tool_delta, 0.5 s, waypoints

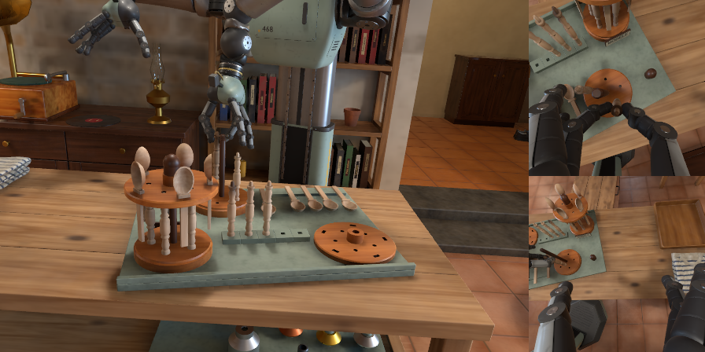R -369 96 1100, 2 81 -58, -100 1 -1, 126, tips 0 -76 145, 23 103 129, 0 74 147, -23 103 129. L -98 274 980, -14 92 -37, -92 1 38, 10, tips 0 15 145, 23 -78 145, 0 -13 146, -23 -79 145. Base. Camera 451, 2 35 94, 100 -6 0

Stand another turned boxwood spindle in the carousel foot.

R500500500t500500500i500500500r500500500 L495500512500500500490t500492497i500500500m500513495r500500500 B500500500
